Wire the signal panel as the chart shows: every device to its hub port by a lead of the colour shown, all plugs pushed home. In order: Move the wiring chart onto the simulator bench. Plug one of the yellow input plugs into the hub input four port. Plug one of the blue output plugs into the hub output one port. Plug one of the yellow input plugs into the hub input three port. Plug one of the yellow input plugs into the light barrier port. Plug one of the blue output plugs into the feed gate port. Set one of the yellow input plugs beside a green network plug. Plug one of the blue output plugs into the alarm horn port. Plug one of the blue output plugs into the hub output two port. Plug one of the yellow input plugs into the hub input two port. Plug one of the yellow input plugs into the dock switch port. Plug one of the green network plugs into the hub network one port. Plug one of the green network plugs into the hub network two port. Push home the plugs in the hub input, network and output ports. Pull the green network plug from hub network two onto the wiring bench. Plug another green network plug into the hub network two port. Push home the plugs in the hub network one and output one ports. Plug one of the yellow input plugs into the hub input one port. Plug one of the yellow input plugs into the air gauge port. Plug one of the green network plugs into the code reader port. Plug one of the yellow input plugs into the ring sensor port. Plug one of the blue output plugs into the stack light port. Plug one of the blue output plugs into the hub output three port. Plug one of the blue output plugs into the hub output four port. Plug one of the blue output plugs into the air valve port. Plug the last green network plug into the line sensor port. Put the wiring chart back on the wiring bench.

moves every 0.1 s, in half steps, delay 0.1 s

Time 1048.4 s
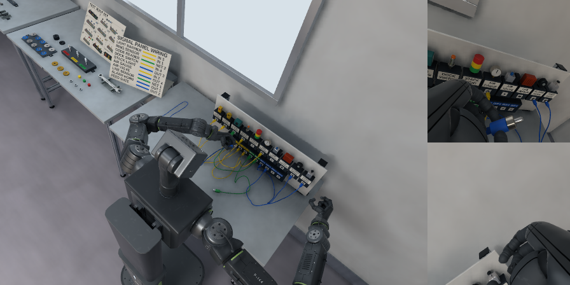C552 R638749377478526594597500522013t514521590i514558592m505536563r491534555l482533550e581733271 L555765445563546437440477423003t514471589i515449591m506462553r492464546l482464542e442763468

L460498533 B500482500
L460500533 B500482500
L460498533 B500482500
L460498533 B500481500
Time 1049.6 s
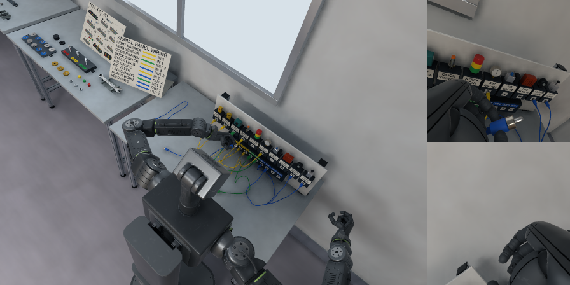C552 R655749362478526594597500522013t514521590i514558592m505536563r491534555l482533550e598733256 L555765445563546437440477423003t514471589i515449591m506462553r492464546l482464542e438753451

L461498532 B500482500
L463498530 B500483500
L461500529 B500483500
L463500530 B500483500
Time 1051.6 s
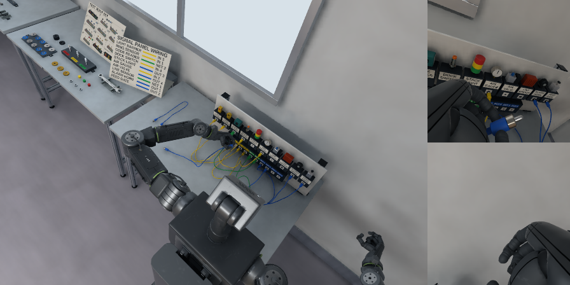C552 R678749342478526594597500523013t514521590i514558592m505536563r491534555l482533550e621733235 L554765446563546437441477423003t515471590i515449591m506462553r492464546l482464542e444740423

L478500514 B500491500
L481500514 B500492500
L482498513 B500493500
L484498512 B500494500
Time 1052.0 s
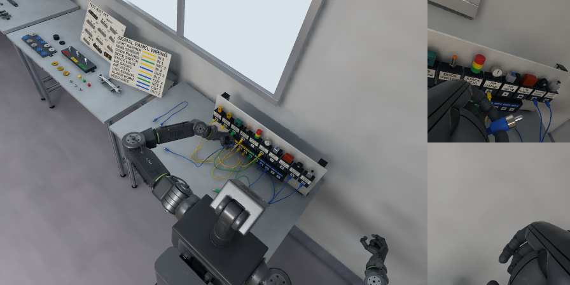C552 R681749340478526594597500523013t514521590i514558592m505536563r491534555l482533550e624733233 L554765445563546437441477423003t515471590i515449591m506462553r492464546l482464542e446739420

L484500512 B500494500
L487500509 B500494500
L488500508 B500495500
L491498505 B500496500
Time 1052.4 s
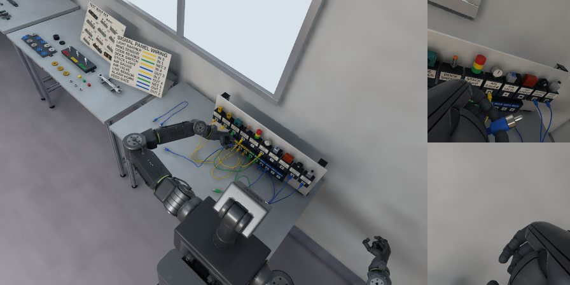C552 R683749338478526594597500523013t514521590i514558592m505536563r491534555l482533550e626733231 L554765446563546437441477423003t515471590i515449591m506462553r492464546l482464542e447738418

L491498505 B500497500
hold
B500498500
L493500501
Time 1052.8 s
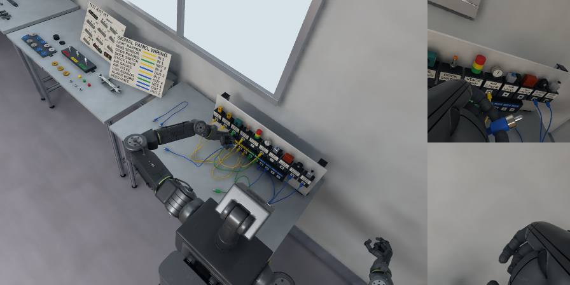C552 R684749337478526594597500523013t514521590i514558592m505536563r491534555l482533550e627733230 L554765446563546437441477423003t515471590i515449591m506462553r492464546l482464542e448737416

hold
hold
L497498500
hold
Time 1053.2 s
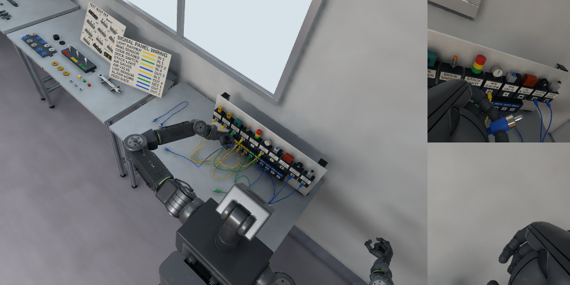C552 R684749337478526594597500523013t514521590i514558592m505536563r491534555l482533550e627733230 L554765446563546437441477423003t515471590i515449591m506462553r492464546l482464542e448737416

hold
hold
L507514505499486508500
L514528509499474514500
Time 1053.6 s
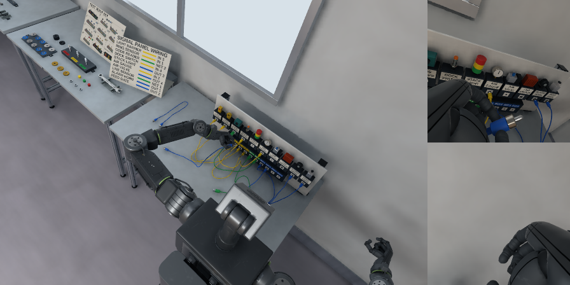C552 R684749337478526594597500523013t514521590i514558592m505536563r491534555l482533550e627733230 L554765446563546438441477423003t515471590i515449591m506462553r492464546l482464542e448737416

L522538513497462518500
L526542517496456520500
L527542516496454520500t500494498i501506497
L529542517494454521500t500492497i501508496
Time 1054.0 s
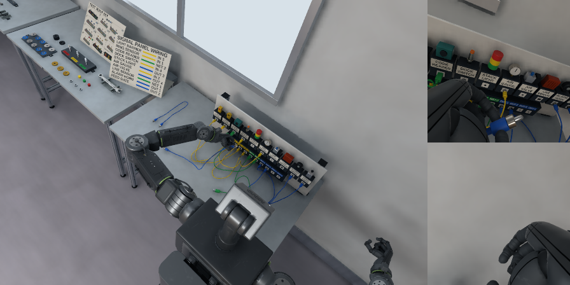C552 R684749337478526594597500523013t514521590i514558592m505536563r491534555l482533550e627733230 L557771449569552449458470414003t515471590i515449591m506462553r492464546l482464542e449739417

L529542517494452521500i501509496
L527542519492452521500t501490495i501510495
L527544519490452519500t502489495i502510495
L529542520489452518500
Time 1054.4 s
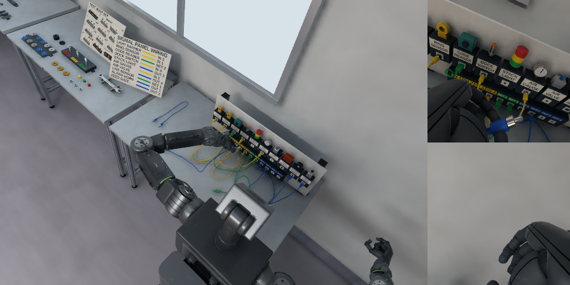C552 R684749337478526594597500523013t514521590i514558592m505536563r491534555l482533550e627733230 L562778452573558463483463408002t514470590i515450591m506462553r492464546l482464542e453744420

L527544519489452518500
L527542519488450516500
L527542519486450515500
L527542519484452515500
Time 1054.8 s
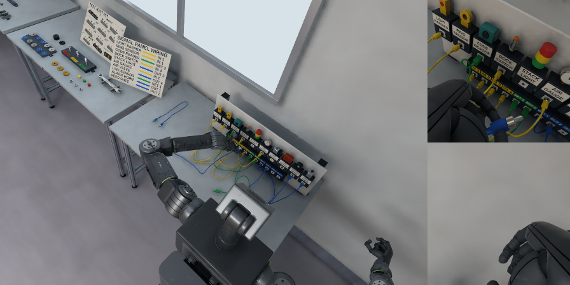C552 R684749337478526594597500523013t514521590i514558592m505536563r491534555l482533550e627733230 L566785455575563478509457410002t514470590i515449591m506462553r492464546l482464542e461752423

L527544516484452515500
L527544516482452513500e571530517
L527544516482452513500e573518519
L527542516482452510500e571506520
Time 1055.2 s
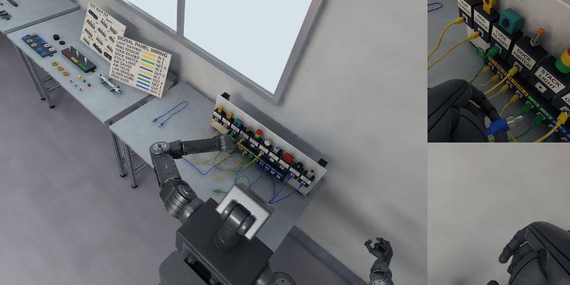C552 R684749337478526594597500523013t514521590i514558592m505536563r491534555l482533550e627733230 L571792459574567491534451420002t514470590i515449591m506462553r492464546l482464542e472758425

L527542519481454509500e570502518
L527540519480454507500e570502516
L526540520480454507500e570496516
L527538522481456506500t501491496i501509496e569492514
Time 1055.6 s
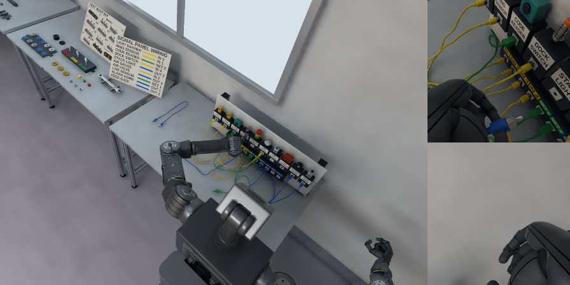C552 R684749337478526594597500523013t514521590i514558592m505536563r491534555l482533550e627733230 L575798462572570502554445436002t514470590i515449591m506462553r492464546l482464542e482759428

L529538527487466503500t502490495i502510495e564490512
L531538532e559498506
L532538536e555504502
L533538537
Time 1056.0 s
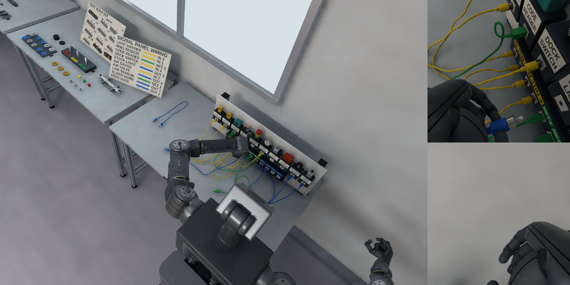C552 R684749337478526594597500523013t514521590i514558592m505536563r491534555l482533550e627733230 L580804466569571509565442451002t514470590i516449591m506462553r492464546l482464542e492758430

L536536540
L534536539
L529532536
L522524528
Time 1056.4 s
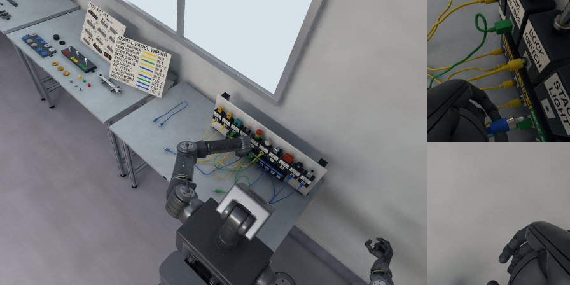C552 R684749337478526594597500523013t514521590i514558592m505536563r491534555l482533550e627733230 L585810473569572509566442452002t514470590i516449591m506462553r492464546l482464542e500760429

L513516518
hold
Lt502491495i501509495
L499500501t501495497i500505497
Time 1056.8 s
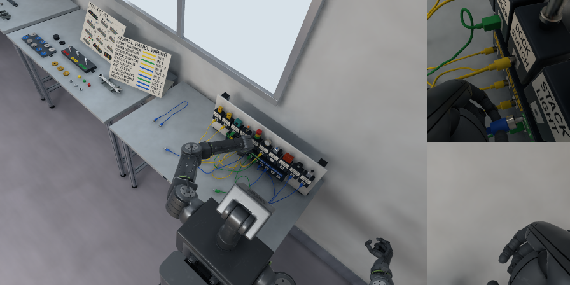C552 R684749337478526594597500523013t514521590i514558592m505536563r491534555l482533550e627733230 L588813476569571509566442451002t514470590i516449591m506462553r492464546l482464542e505761428

Lt501496498i500504498
hold
L499498501
L502498506i500504498
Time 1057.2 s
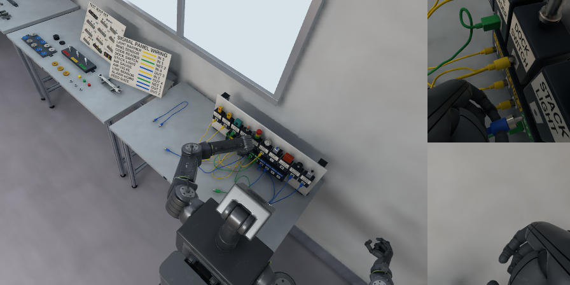C552 R684749337478526594597500523013t514521590i514558592m505536563r491534555l482533550e627733230 L588813476569571509566443451003t515471590i516449591m506462553r492464546l482464542e505761428

L508496512
L510496515
L510496515r500500501l500501501
L509498513t501496499
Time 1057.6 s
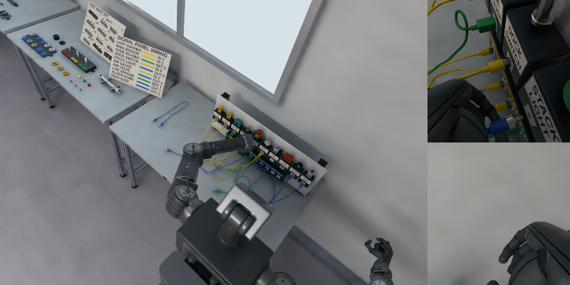C552 R684749337478526594597500523013t514521590i514558592m505536563r491534555l482533550e627733230 L589813477569572509566443451003t515471590i515449591m506462553r492464546l482464542e507761428

L506500510
hold
hold
hold
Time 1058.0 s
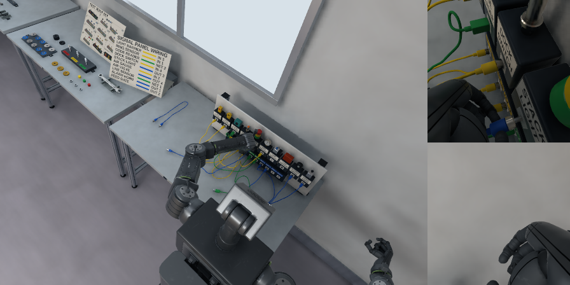C552 R684749337478526594597500523013t514521590i514558592m505536563r491534555l482533550e627733230 L591813479569571509566443451003t514471590i515449591m506462553r492464547l482465543e509761428

L499498501t501495498
Lt501494498i501505498
Lt501493497i501506497
Lt502492497i502507497
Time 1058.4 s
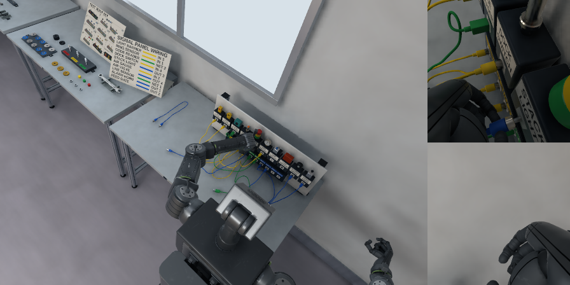C552 R684749337478526594597500523013t514521590i514558592m505536563r491534555l482533550e627733230 L591813479569571509566443451003t514471590i515449591m506462553r492464547l482465543e510761428

Lt502491496i502509496
L499494501
L499490501i501510495
L499486501
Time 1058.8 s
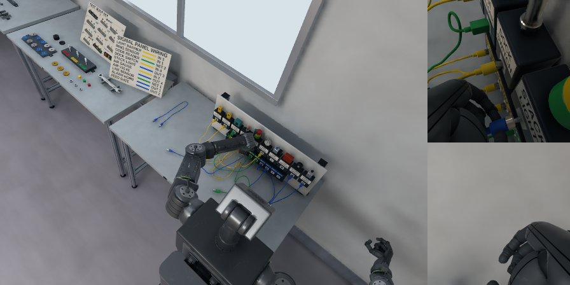C552 R684749337478526594597500523013t514521590i514558592m505536563r491534555l482533550e627733230 L591813479569571509566443451002t514470590i516449591m506462553r492464547l481465543e510761428

L499486501
L499488501
hold
hold
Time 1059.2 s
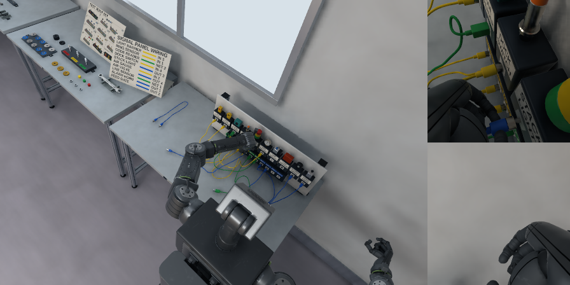C552 R684749337478526594597500523013t514521590i514558592m505536563r491534555l482533550e627733230 L591811479569572509566443451002t514470590i515449591m506462553r492464547l482465543e509760428

hold
hold
hold
L501496501500498500500t503487493i503513493
L504496502501496499500t503486492i503514492
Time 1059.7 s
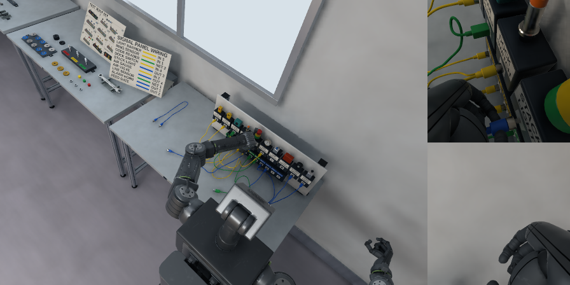C552 R684749337478526594597500523013t514521590i514558592m505536563r491534555l482533550e627733230 L591811479569572509566443451002t514470590i515449591m506462553r492464547l482465543e509760428

L507496505
L508494506
L509496508
L509496510500500500500
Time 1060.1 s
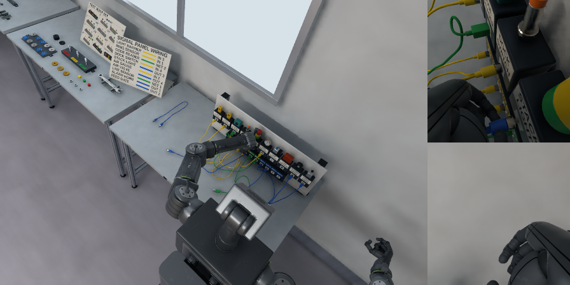C552 R684749337478526594597500523013t514521590i514558592m505536563r491534555l482533550e627733230 L591811480569571511567443452001t514469590i515449591m506462553r492464547l482465543e510760428

L509496510
L511496512
hold
hold
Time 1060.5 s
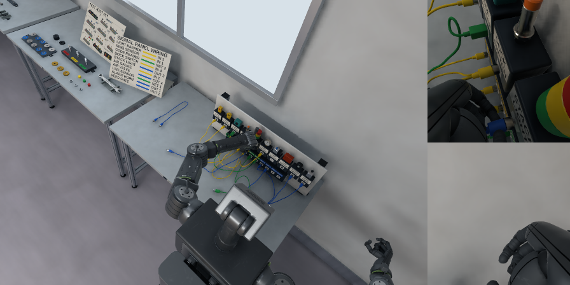C552 R684749337478526594597500523013t514521590i514558592m505536563r491534555l482533550e627733230 L592811481569572511567443453001t513469589i515449591m506462553r492464547l482465543e512760428

hold
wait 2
L503496503500500500500t503492496i502509495m500501502r500501501l500500501
L501498501t502503501i500500499m500500505r500502505l501502503
L500498500t501509502i499494501m500502507r500501505l501502506
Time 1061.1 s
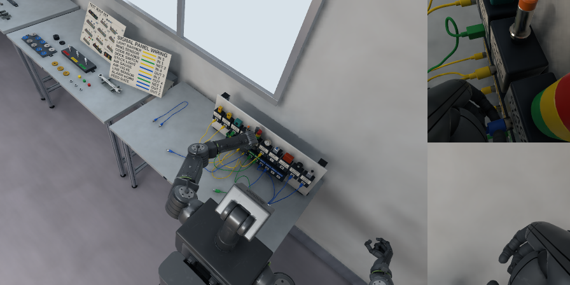C552 R684749337478526594597500523013t514521590i514558592m505536563r491534555l482533550e627733230 L592811481569572511567443453001t513469589i515448591m506463554r492464548l481465544e513759427

L499500499t501511502i499494500m500501507r500501504
L496500496i499494500m500500505r500500503
Lt500503500i499497500m500500503r500500503
L496500496i500499500m500499503l500500501
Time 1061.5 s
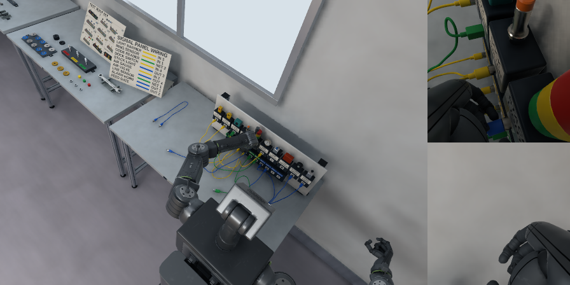C552 R684749337478526594597500523013t514521590i514558592m505536563r491534555l482533550e627733230 L593810481569572511567443453015t514480591i514441591m506464561r492466553l482467549e513759428

Li500501500
L496498498m499499502r500501501
L483484499
L469470495
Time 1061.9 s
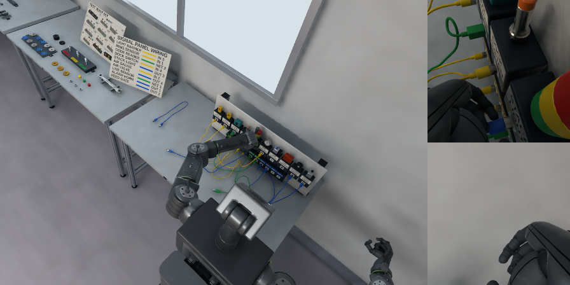C552 R684749337478526594597500523013t514521590i514558592m505536563r491534555l482533550e627733230 L592810481569572511567443453014t514479591i514442591m505463563r492466555l482467550e512759428

L449458478e434484516
L433456458m500500499e412476519
L432464448e410470516
L439474450e424474511
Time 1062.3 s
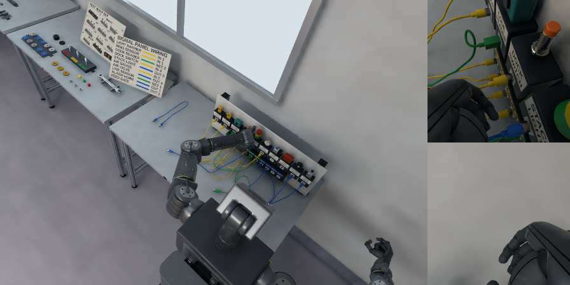C552 R684749337478526594597500523013t514521590i514558592m505536563r491534555l482533550e627733230 L585805478569571511567443452014t514479591i514442591m505463563r492467556l482467550e504758430

L458484462
hold
hold
hold
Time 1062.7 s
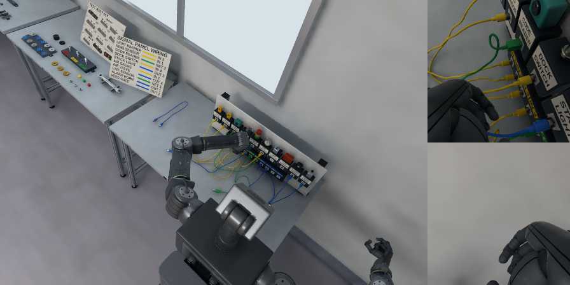C552 R684749337478526594597500523013t514521590i514558592m505536563r491534555l482533550e627733230 L579802472569572511567443453014t514479591i514442591m505463562r492467556l482467550e494755431

hold
hold
L477484489510512499500
L459472478520522498500
L441460469530530498500
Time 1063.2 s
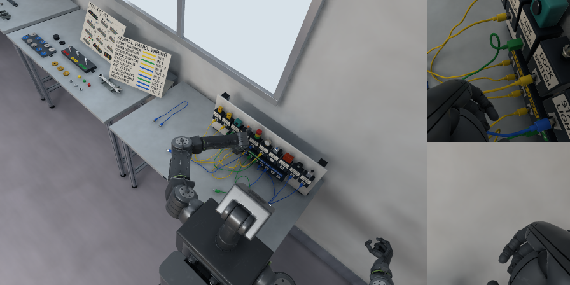C552 R684749337478526594597500523013t514521590i514558592m505536563r491534555l482533550e627733230 L579802472569572511566443452014t514479591i514442591m505463562r492467556l482467550e493754431

L434452468533534495500
L434448470534536494500
L435442478536536492500
L437438486535536491500
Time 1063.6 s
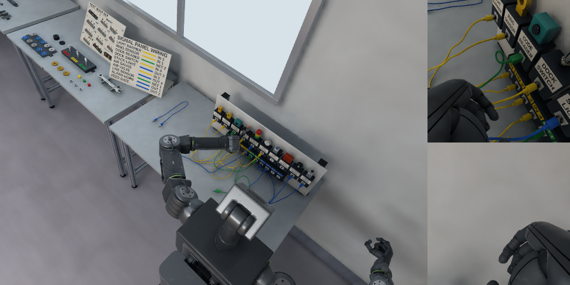C552 R684749337478526594597500523013t514521590i514558592m505536563r491534555l482533550e627733230 L570795467572568511556451433014t514479591i514442591m505463562r492467556l482467550e478751430

L439432495535536488500
L440426502533536486500
L440424508534534484500
L440422510535534482500
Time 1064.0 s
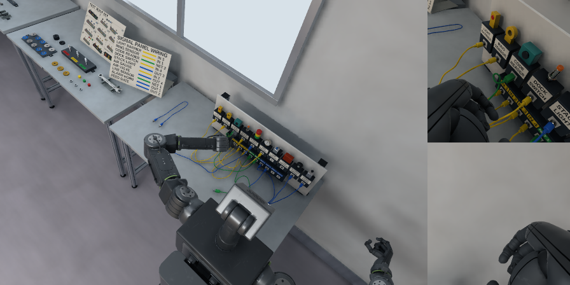C552 R684749337478526594597500523013t514521590i514558592m505536563r491534555l482533550e627733230 L561785466578563509540463416014t514479591i514442591m505463562r492467556l482467550e463745425

L440420513534534481500
L440418513533532477500
L438418515531532475500
L437416513529532472500
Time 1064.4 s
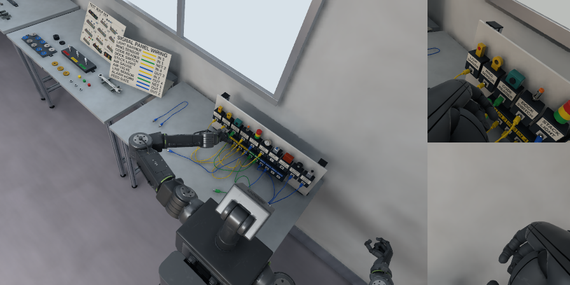C552 R684749337478526594597500523013t514521590i514558592m505536563r491534555l482533550e627733230 L553773468584554505521476405014t514479591i514442591m505463562r492467556l482467550e450737418

L434416513527532471500
L431416510526532469500
L430418508525530468500
L436426506520524469500
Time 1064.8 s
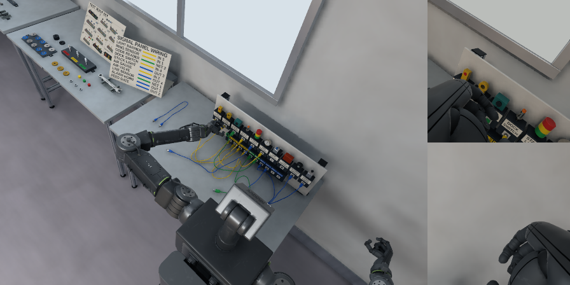C552 R684749337478526594597500523013t514521590i514558592m505536563r491534555l482533550e627733230 L543761470591541497502488401014t514479591i514442591m505463562r492467556l482467550e441729410

L450438504517518474500
L469456501513512481500
hold
hold
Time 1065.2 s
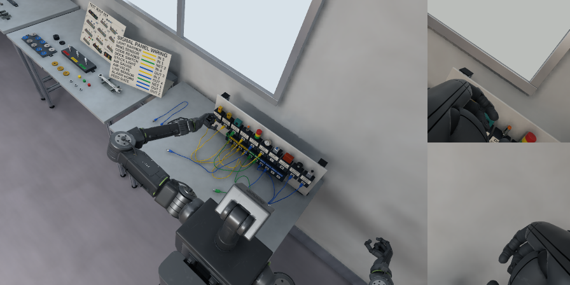C552 R684749337478526594597500523013t514521590i514558592m505536563r491534555l482533550e627733230 L535751471595528490490498401014t514479591i514442591m505463562r492467556l482467550e438719404

hold
hold
hold
hold
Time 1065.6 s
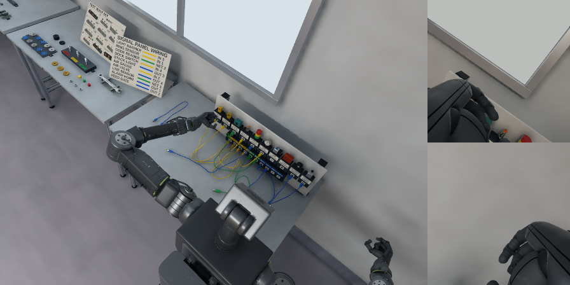C552 R684749337478526594597500523013t514521590i514558592m505536563r491534555l482533550e627733230 L535749471596526489488500401014t514479591i514442591m505463562r492467556l482467550e437718404

hold
L500500497
hold
L499500496
L499500496
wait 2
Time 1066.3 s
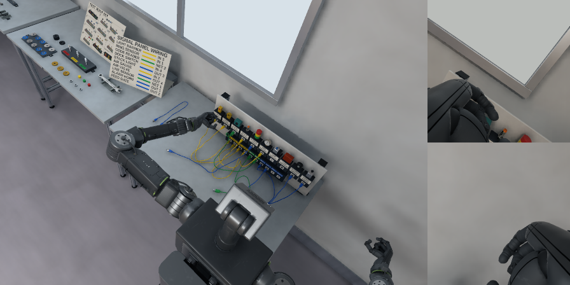C552 R684749337478526594597500523013t514521590i514558592m505536563r491534555l482533550e627733230 L535749470596526489488500401014t514479591i514442591m505463562r492467556l482467550e437718404

hold
hold
B500504500
B500510500
B500518500
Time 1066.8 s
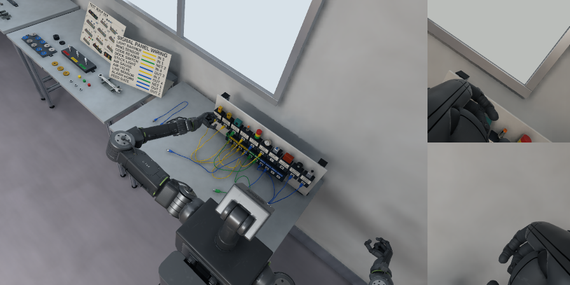C552 R684750337478526594597500523013t514521590i514558592m505536563r491534555l482533550e627733231 L535749470596526489488500401014t514479591i514442591m505463562r492467556l482467550e437718404

B500526500
B500533500
B500540500
B500546499
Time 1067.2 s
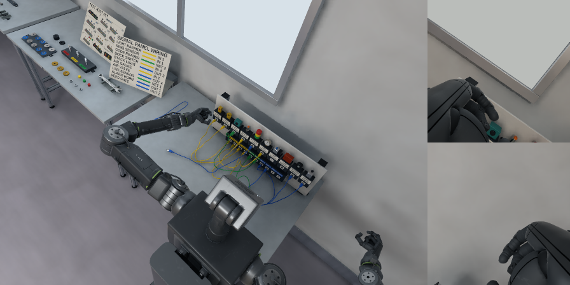C552 R675750345478526594597500523013t514521590i514558592m505536563r491534555l482533550e620733237 L526749478596526489488500401014t514479591i514442591m505463562r492467556l482467550e430718411

B500552499
B500557500
B500561500
B500565500
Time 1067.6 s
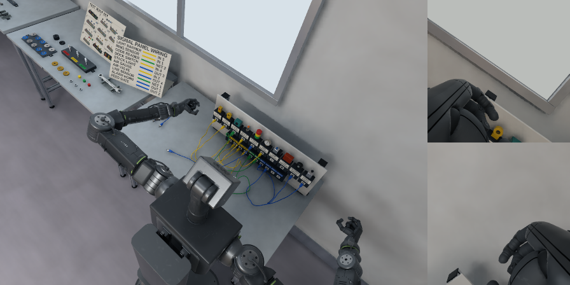C552 R659750359478526594597500523013t514521590i514558592m505536563r491534555l482533550e604733251 L510749493596526489488500401014t514479591i514442591m505463562r492467556l482467550e414718425

B499568499
B499571499
B500572500
B500572500
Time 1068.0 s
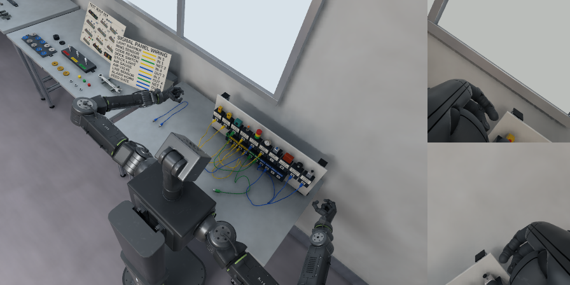C552 R638749378479526594597500522013t514521590i514558592m505536563r491534555l482533550e583733269 L489749512596526488488500401014t514479591i514442591m505463562r492467556l482467550e394718443

B500571500
B500570499
B500569499
B499566499
